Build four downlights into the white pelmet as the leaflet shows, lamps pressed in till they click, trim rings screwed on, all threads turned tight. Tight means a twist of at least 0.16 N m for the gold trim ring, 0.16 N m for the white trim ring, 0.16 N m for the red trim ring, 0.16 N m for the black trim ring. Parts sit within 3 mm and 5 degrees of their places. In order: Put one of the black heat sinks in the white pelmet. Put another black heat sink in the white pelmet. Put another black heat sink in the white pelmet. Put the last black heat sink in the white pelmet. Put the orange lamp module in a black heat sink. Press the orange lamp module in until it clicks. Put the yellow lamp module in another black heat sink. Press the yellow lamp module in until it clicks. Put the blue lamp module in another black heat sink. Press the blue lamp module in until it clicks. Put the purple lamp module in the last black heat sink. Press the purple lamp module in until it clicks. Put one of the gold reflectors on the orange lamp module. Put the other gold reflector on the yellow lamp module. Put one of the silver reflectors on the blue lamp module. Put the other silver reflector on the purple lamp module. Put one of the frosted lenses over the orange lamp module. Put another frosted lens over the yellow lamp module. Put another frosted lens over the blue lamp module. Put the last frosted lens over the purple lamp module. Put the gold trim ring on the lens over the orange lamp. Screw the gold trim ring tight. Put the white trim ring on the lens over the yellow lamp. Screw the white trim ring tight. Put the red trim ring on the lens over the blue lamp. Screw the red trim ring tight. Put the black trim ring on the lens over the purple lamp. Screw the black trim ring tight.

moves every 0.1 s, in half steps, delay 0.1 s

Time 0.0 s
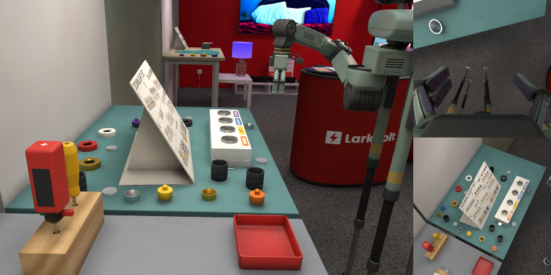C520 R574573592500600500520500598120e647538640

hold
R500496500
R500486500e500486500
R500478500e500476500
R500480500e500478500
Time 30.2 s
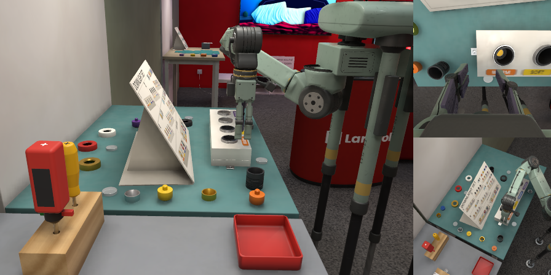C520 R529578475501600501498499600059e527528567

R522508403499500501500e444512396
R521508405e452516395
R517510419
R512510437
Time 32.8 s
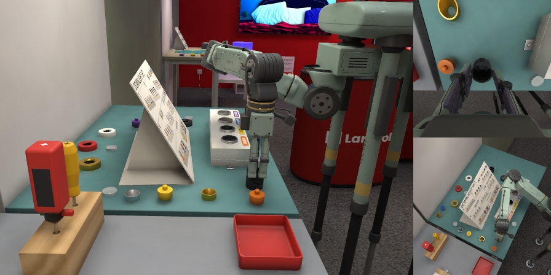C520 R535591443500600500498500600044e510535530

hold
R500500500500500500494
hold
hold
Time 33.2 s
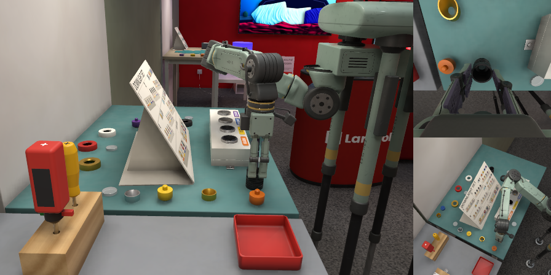C520 R535591443500600500498500600043e510535530

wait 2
R500484503
R498466507
R496450525e512478527
R493444545e517478547
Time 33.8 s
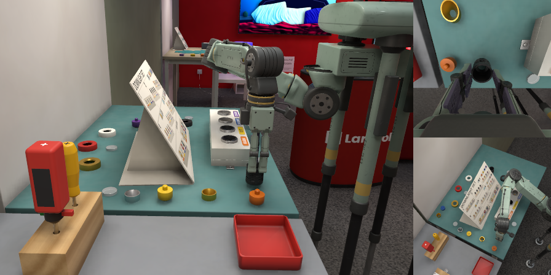C520 R535587445500600500498500600043e511534531

R489440565e520484566
R486440579e524492576
R485444590e528500586
R484454594e531508589
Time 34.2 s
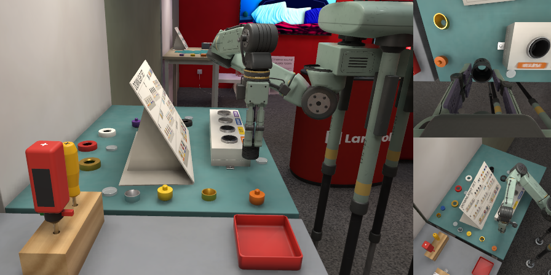C520 R532574459500600499498501600043e515530544

R481464600e535516590
R478472602e542518592
R478478605e561502599
R478482605e571498597
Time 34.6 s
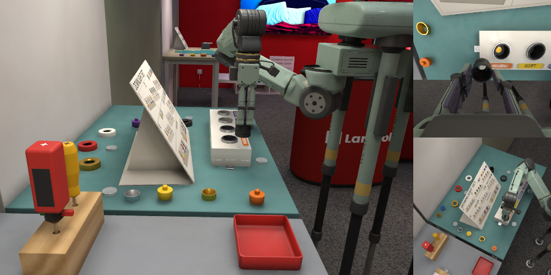C520 R528567479500600499498501600043e522533563

R478484602501500501500e581496594
R478488605e593492588
R478490608e600492582
R479494604e601492570
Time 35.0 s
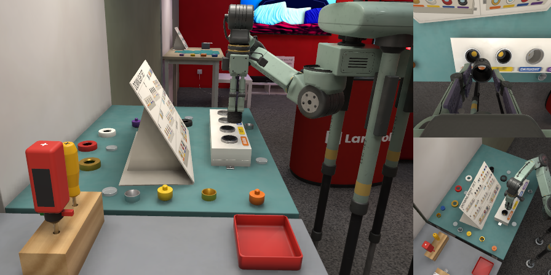C520 R524564501499600499498501600043e539533583

R478502605e594506563
R481510605e593508553
R482518604e599502545
R485522601501500499500e593502536
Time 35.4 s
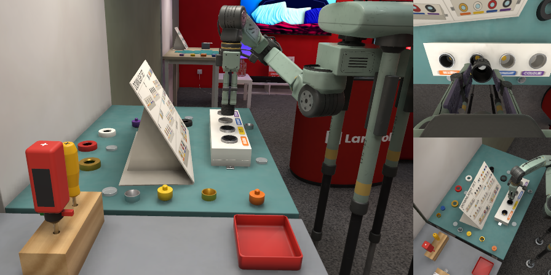C520 R519565522499600499498501600043e559534596

R488522584e566514526
R491520563e549510517
R494514538e535492506
R496508520e527484500
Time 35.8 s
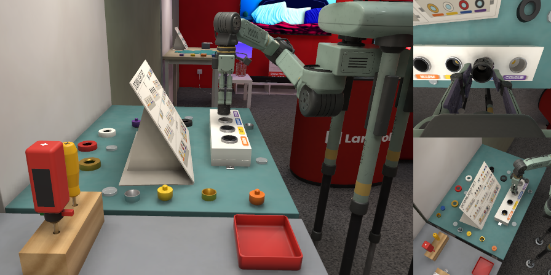C520 R517569538500600499498501600043e574535602

R500502508e514488498
R500500503
hold
hold
hold
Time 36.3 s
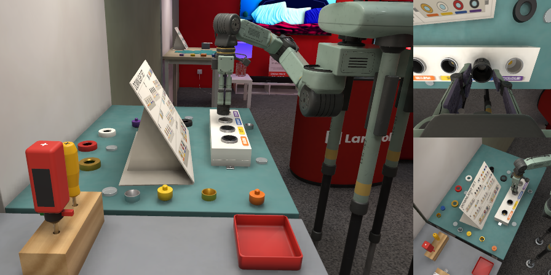C520 R517570540500600500498500600043e578533602

hold
R507512499
R516524499
R514530501
R508526500
R503530500
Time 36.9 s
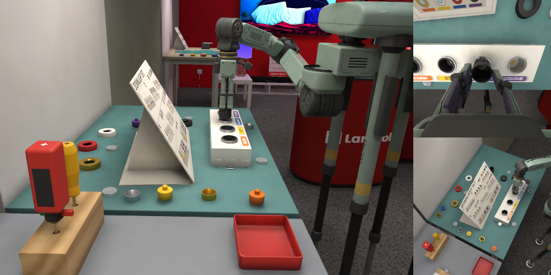C520 R519574540500600500498500600043e579536603

R500532500
R500536500
R500536500
R500528500
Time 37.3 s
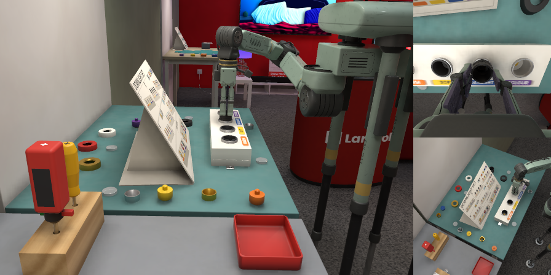C520 R519581540500600500498500600043e580539605

R500518500e503502500
R500508500
hold
R500500500
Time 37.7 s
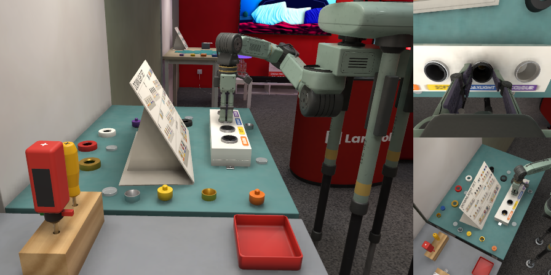C520 R519585540500600500498500600043e580541605

hold
R500500500500500500510
hold
hold
hold
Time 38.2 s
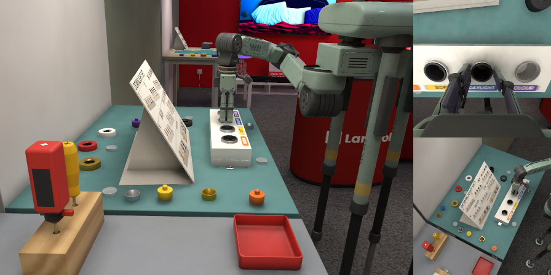C520 R519585540500600500498500600052e580541605

hold
hold
R494486505
R483474514
R461476528
